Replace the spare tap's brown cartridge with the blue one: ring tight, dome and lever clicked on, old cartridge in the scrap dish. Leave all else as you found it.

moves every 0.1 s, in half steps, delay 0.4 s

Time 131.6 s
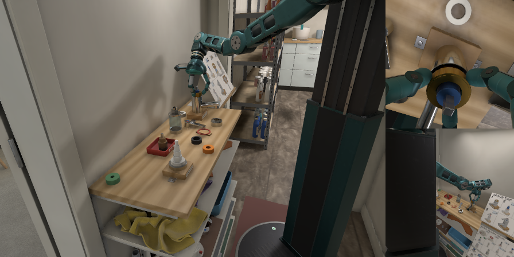C525 R501589539501600500555499584044t500469653i525514652m473515652e549530500

R499500498500622500500
R499500498500616500500
R498498499502576501500
R498498499502530499500
hold
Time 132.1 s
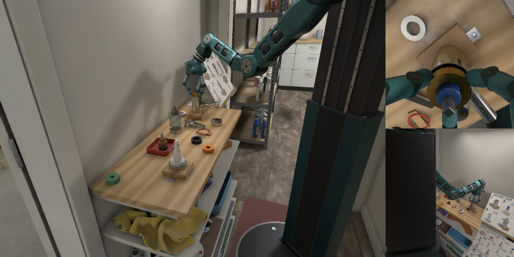C525 R501589539501600500599499490042t500470652i525514652m474515652e557549487

hold
R498498501500498500500t500519492i480487490m521487490
Rt500507498i492495497m508495497
R498498501500496500500t500499500i501500500m499500500
R498500501499488498500t500499500
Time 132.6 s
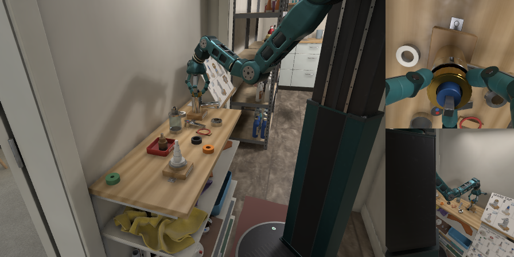C525 R501589539500600500578500437042t500470652i525514652m474515652e557553481

R498500501499454498500t500498500i501501500m499501500
R499500498498414499500t500498500i501501500m499501500
R500500500498396501500t500497500i502501500m498501500
R501500502498392501500
R500500500500392500500
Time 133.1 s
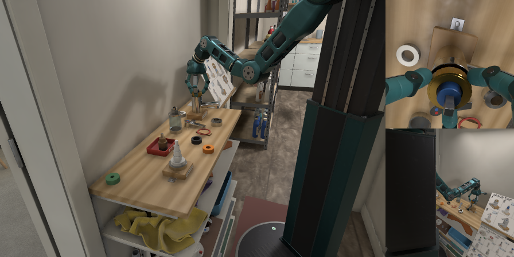C525 R501589539500600501579501439045t500469653i527515652m473516652e557552481

R500500500500392500500
R500500500498392501500
R500498500498394501500
R498498501498408501500i501500500
R498498501500424500500
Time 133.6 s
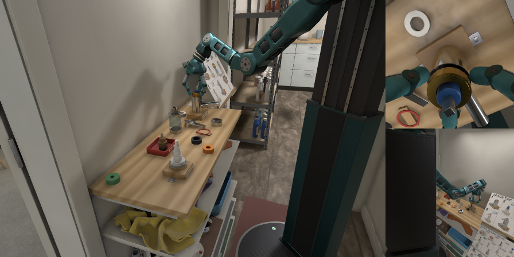C525 R501589539501600501597499525051t500466653i529517652m471517652e556545491

R500498500500434500500
R499500498500456500500
R499498498
hold
R502500499500500500500
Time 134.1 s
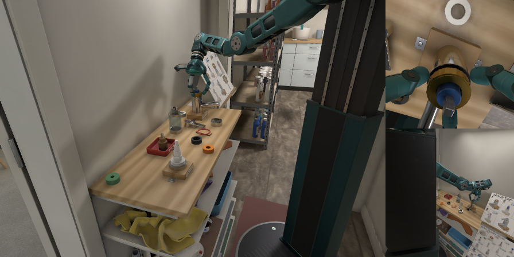C525 R501589539500600500543500590052t500466653i530517652m470517652e548527502

hold
Rt500503500i498499500m502499500
Rt500506500i496498500m504498500
R500500500500502500500
R500500500500504500500t500501500i496498500m504498500
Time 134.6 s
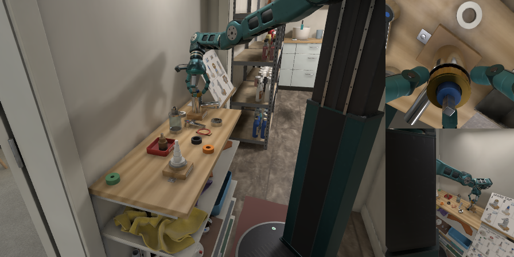C525 R501589539500600500524500597052t500466653i530517652m470517652e545519504

R500500500500506500500i496498500m499500500
R500500500500520500500t500509497i491495497m509495497
R500500500500540500500t500518493i482489491m519489491
R500502500500572500500t500525489i474485485m528484485
R500500500500600500500t500524490i475485486
